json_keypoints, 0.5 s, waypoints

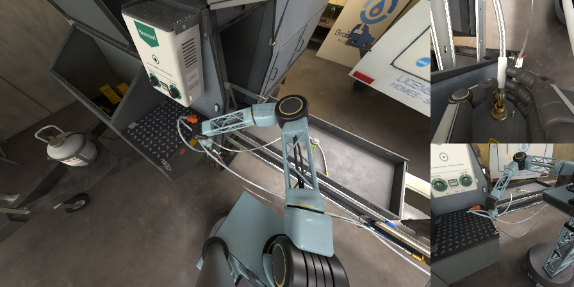R 429 591 940, 41 -5 -91, -91 -2 -41, 10, tips 0 -19 175, 30 14 178, 0 14 178, -30 17 178. Base. Camera -6 245 1851, 41 31 -86, 61 -79 0
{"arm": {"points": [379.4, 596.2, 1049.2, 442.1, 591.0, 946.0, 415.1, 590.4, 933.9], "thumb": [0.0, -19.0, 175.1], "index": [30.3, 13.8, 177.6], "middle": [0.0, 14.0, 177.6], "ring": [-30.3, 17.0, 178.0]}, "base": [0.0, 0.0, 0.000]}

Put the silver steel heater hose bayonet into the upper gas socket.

{"arm": {"points": [375.3, 617.0, 1048.7, 436.8, 611.1, 945.3, 418.8, 610.9, 936.5], "thumb": [0.0, 16.2, 155.0], "index": [30.3, -5.5, 169.2], "middle": [0.0, -5.5, 169.1], "ring": [-30.3, -3.7, 169.1]}, "base": [-0.1, 0.0, -0.002]}
